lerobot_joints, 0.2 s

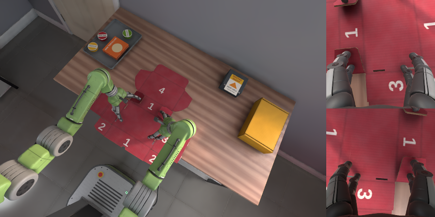R joints 2 18 50 33 71 -125 39, 608 -97 33, 0 46 -89, 99 13 7, 126, tips 18 -74 147, 18 76 146, -18 74 146, -18 -61 151. L joints 1 18 41 46 75 -130 46, 603 95 32, 1 -46 -89, -99 9 -6, 126, tips 18 74 147, 18 -77 145, -18 -74 146, -18 61 151. Torso joints 682. Base. Camera 422 -170 947, 29 11 -95, 53 -84 7
{"right_j1.pos": 1.5, "right_j2.pos": 17.6, "right_j3.pos": 50.2, "right_j4.pos": 32.8, "right_j5.pos": 71.2, "right_j6.pos": -124.6, "right_j7.pos": 38.6, "right_grip.pos": 100, "right_thumb_x.pos": 18.4, "right_thumb_y.pos": -73.9, "right_thumb_z.pos": 146.7, "right_index_x.pos": 18.4, "right_index_y.pos": 76.3, "right_index_z.pos": 145.9, "right_middle_x.pos": -18.4, "right_middle_y.pos": 74.3, "right_middle_z.pos": 146.4, "right_ring_x.pos": -18.4, "right_ring_y.pos": -61.5, "right_ring_z.pos": 151.0, "left_j1.pos": 1.4, "left_j2.pos": 17.8, "left_j3.pos": 41.5, "left_j4.pos": 45.8, "left_j5.pos": 74.8, "left_j6.pos": -129.6, "left_j7.pos": 46.3, "left_grip.pos": 100, "left_thumb_x.pos": 18.4, "left_thumb_y.pos": 73.9, "left_thumb_z.pos": 146.7, "left_index_x.pos": 18.4, "left_index_y.pos": -76.7, "left_index_z.pos": 145.4, "left_middle_x.pos": -18.4, "left_middle_y.pos": -74.1, "left_middle_z.pos": 146.4, "left_ring_x.pos": -18.4, "left_ring_y.pos": 60.7, "left_ring_z.pos": 150.6, "t1.pos": 681.7, "forward.pos": 0.0, "left.pos": 0.0, "turn_left.pos": 0.0}

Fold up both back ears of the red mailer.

{"right_j1.pos": -1.2, "right_j2.pos": 18.9, "right_j3.pos": 50.5, "right_j4.pos": 30.0, "right_j5.pos": 68.6, "right_j6.pos": -125.1, "right_j7.pos": 45.1, "right_grip.pos": 100, "right_thumb_x.pos": 18.4, "right_thumb_y.pos": -73.8, "right_thumb_z.pos": 146.7, "right_index_x.pos": 18.4, "right_index_y.pos": 74.5, "right_index_z.pos": 146.3, "right_middle_x.pos": -18.4, "right_middle_y.pos": 74.5, "right_middle_z.pos": 146.3, "right_ring_x.pos": -18.4, "right_ring_y.pos": -72.7, "right_ring_z.pos": 146.8, "left_j1.pos": -1.6, "left_j2.pos": 19.3, "left_j3.pos": 41.9, "left_j4.pos": 42.7, "left_j5.pos": 72.2, "left_j6.pos": -130.2, "left_j7.pos": 52.8, "left_grip.pos": 100, "left_thumb_x.pos": 18.4, "left_thumb_y.pos": 74.0, "left_thumb_z.pos": 146.6, "left_index_x.pos": 18.4, "left_index_y.pos": -74.9, "left_index_z.pos": 145.8, "left_middle_x.pos": -18.4, "left_middle_y.pos": -74.4, "left_middle_z.pos": 146.4, "left_ring_x.pos": -18.4, "left_ring_y.pos": 73.0, "left_ring_z.pos": 147.1, "t1.pos": 681.6, "forward.pos": 0.0, "left.pos": 0.0, "turn_left.pos": 0.0}
